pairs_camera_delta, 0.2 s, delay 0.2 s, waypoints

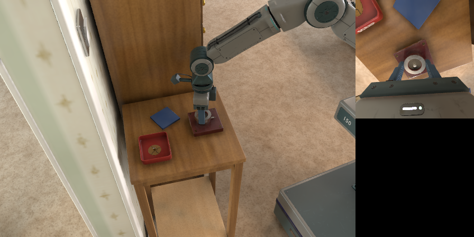R 86 -16 1166, 7 69 72, 15 -72 68, 57. Camera 889, -7 -69 -72

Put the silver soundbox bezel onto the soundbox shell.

position x=+0 y=+1 z=+0 rotation rx=+4.2 ry=+36.6 rz=+38.5 grip=-11
